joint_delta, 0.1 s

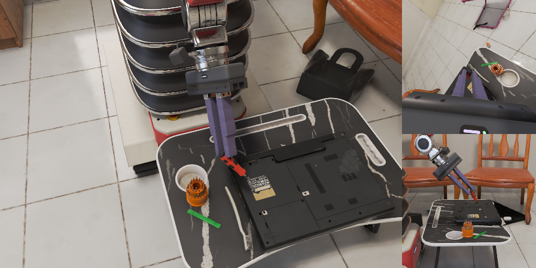R joints 4 80 113 0 -56 61, 555 -33 450, 68 -4 -73, -67 -44 -60, 17. Camera 922 -190 1023, -58 17 -79, 29 96 -1

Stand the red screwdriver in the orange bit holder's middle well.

R524489512507513250495
